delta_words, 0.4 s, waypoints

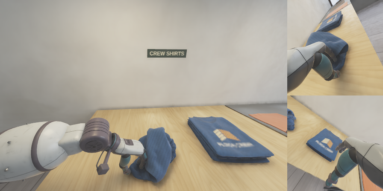R 574 249 222, 0 100 0, -9 0 100, 119, tips 21 -14 152, 30 130 154, 6 130 155. L -42 449 293, 1 100 1, -87 1 -49, 40, tips 21 -30 153, 30 -90 155, 6 -89 154. Base. Head -5 20. Camera 475, 0 34 94, 100 0 0

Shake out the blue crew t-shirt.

R right 0t500500500 L left 1 down 2 tipaway 0 close 36t502476494i500518496m500510498 B500500500 E499501
